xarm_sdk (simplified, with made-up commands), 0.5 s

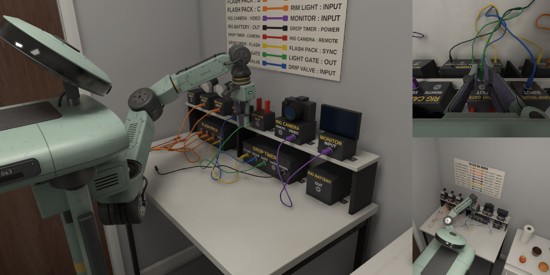R 752 102 218, 7 -1 -100, 1 100 -1, 9. Base. Camera 4 -787 630, 50 78 -37, 83 -56 -6
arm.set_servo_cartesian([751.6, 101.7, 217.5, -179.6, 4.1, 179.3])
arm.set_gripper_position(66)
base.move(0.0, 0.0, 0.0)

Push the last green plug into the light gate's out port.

arm.set_servo_cartesian([764.1, 102.8, 208.8, -179.9, 4.8, 179.7])
arm.set_gripper_position(0)
